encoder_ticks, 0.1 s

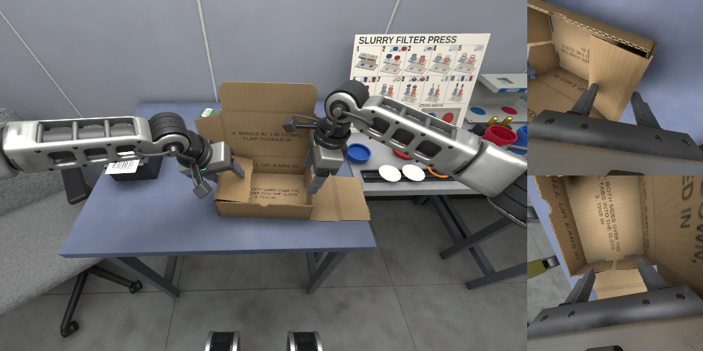R joints 58 33 -67 93 -111 89 -36, 454 -115 85, -1 14 -99, 100 0 -1, 74. L joints 73 42 -96 104 -114 50 -111, 463 90 72, 27 -35 -89, 4 93 -36, 60. Torso joints 432. Base. Head 0 52. Camera 112 1 519, 62 0 -79, 0 -100 0
2702,2419,1288,3109,781,3061,1637,74,2874,2526,950,3230,750,2619,780,60,432,0,0,2048,2049,2639

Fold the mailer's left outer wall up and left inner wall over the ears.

2692,2410,1279,3083,785,3055,1622,75,2895,2455,900,3211,666,2700,861,56,431,0,0,2048,2047,2637
